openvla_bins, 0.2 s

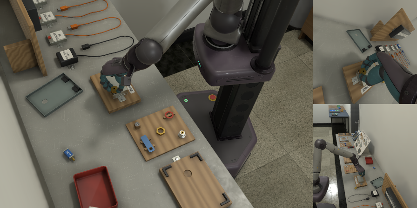R -142 -53 1211, -5 59 80, -93 -32 18, 16, tips 16 30 124, 24 61 124, 7 62 125, -10 41 57, -22 41 52. Base. Camera 1013, 6 -59 -80

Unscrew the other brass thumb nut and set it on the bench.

128 128 128 132 89 75 5 128 128 128 128 128 128 128 128 128 128 128 128 127 129 127 128 128 128
